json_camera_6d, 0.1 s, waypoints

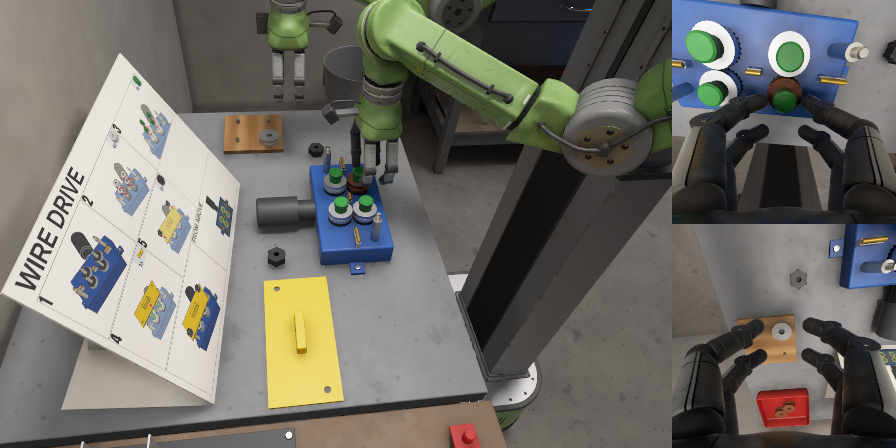R -87 -256 897, -6 68 74, 5 74 -67, 38, tips 18 -27 146, 18 27 147, -18 27 146, -18 -27 146. L 59 -96 840, -6 67 74, -20 -73 65, 33, tips 19 24 146, 18 -25 147, -18 -24 146, -18 24 147. Base. Camera 635, 6 -67 -74
{"right": {"position": [-0.087, -0.256, 0.897], "rotation": [0.997, 0.000, 0.080, 0.054, 0.737, -0.673], "gripper": 0.038, "thumb": [0.018, -0.027, 0.146], "index": [0.018, 0.027, 0.147], "middle": [-0.018, 0.027, 0.146], "ring": [-0.018, -0.027, 0.146]}, "left": {"position": [0.059, -0.096, 0.840], "rotation": [-0.977, 0.111, -0.183, -0.205, -0.733, 0.648], "gripper": 0.033, "thumb": [0.019, 0.024, 0.146], "index": [0.018, -0.025, 0.147], "middle": [-0.018, -0.024, 0.146], "ring": [-0.018, 0.024, 0.147]}, "base": [0.000, 0.000, 0.000]}

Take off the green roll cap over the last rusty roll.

{"right": {"position": [-0.087, -0.255, 0.896], "rotation": [0.997, 0.000, 0.080, 0.054, 0.737, -0.673], "gripper": 0.039, "thumb": [0.018, -0.027, 0.146], "index": [0.018, 0.027, 0.147], "middle": [-0.018, 0.027, 0.146], "ring": [-0.018, -0.028, 0.146]}, "left": {"position": [0.059, -0.092, 0.844], "rotation": [-0.977, 0.115, -0.178, -0.205, -0.733, 0.649], "gripper": 0.033, "thumb": [0.019, 0.024, 0.146], "index": [0.018, -0.026, 0.147], "middle": [-0.018, -0.024, 0.146], "ring": [-0.018, 0.024, 0.147]}, "base": [0.000, 0.000, 0.000]}
